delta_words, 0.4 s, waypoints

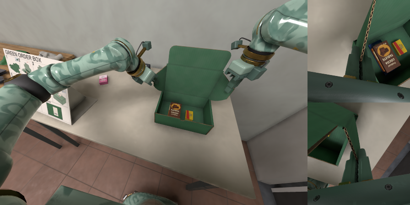R 301 267 312, 0 100 4, 93 -2 37, 2. L 10 285 392, 53 74 42, 60 2 -80, 2. Base. Head 12 48. Camera 465, 0 74 67, 100 0 0

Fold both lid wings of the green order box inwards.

R left 20 down 6 near 11 tipaway 4 cw 18 tipleft 1 close 2 L right 14 down 5 near 20 tipaway 3 ccw 18 tipright 3 close 2 B500500500
